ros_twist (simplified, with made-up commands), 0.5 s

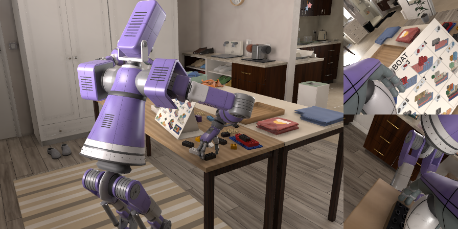R 285 -283 823, -1 -1 -100, -86 50 0, 78, tips 15 0 125, 24 94 126, 7 93 125, -10 41 66. L 611 223 1113, 0 0 -100, -51 86 0, 46, tips 15 -17 124, 23 -78 125, 6 -78 125, -10 -41 66. Base. Camera -1073 -834 1498, 83 47 -30, 48 -88 -3

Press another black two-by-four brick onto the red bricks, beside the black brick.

right_twist: {linear: {x: 0.000, y: 0.001, z: -0.001}, angular: {x: 0.00, y: 0.00, z: 0.00}}
right_gripper: {position: 0.058}
right_thumb: {thumb_x: 0.000, thumb_y: 0.023, thumb_z: 0.000}
right_index: {index_x: 0.000, index_y: -0.023, index_z: 0.000}
right_middle: {middle_x: 0.000, middle_y: -0.024, middle_z: 0.000}
right_ring: {ring_x: 0.000, ring_y: 0.000, ring_z: 0.000}
left_twist: {linear: {x: 0.000, y: 0.000, z: 0.000}, angular: {x: 0.00, y: 0.00, z: 0.00}}
left_gripper: {position: 0.046}
left_thumb: {thumb_x: 0.000, thumb_y: 0.000, thumb_z: 0.000}
left_index: {index_x: 0.000, index_y: 0.000, index_z: 0.000}
left_middle: {middle_x: 0.000, middle_y: 0.000, middle_z: 0.000}
left_ring: {ring_x: 0.000, ring_y: 0.000, ring_z: 0.000}
cmd_vel: {linear: {x: 0.000, y: 0.000}, angular: {z: 0.000}}
